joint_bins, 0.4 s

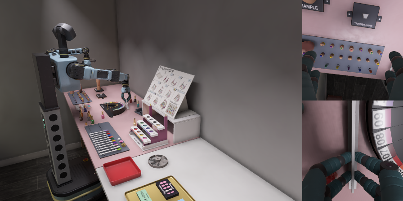R joints 76 0 -97 49 -96 75 72, 546 1 801, 0 0 -100, -93 36 0, 0, tips 19 -6 130, 19 8 130, -19 7 130, -19 -7 131. L joints 44 101 -36 119 -79 94 -68, 356 422 1016, 0 0 -100, 0 -100 0, 112, tips 19 66 131, 19 -66 131, -19 -66 131, -19 66 131. Torso joints 682. Base. Camera -332 -1659 1458, 54 77 -33, 82 -58 -1

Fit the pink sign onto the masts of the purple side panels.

144 158 133 169 132 141 130 0 128 128 128 128 128 128 128 128 128 128 128 128 128 128 128 128 128 128 128 255 128 128 128 128 128 128 128 128 128 128 128 128 128 128 128 128
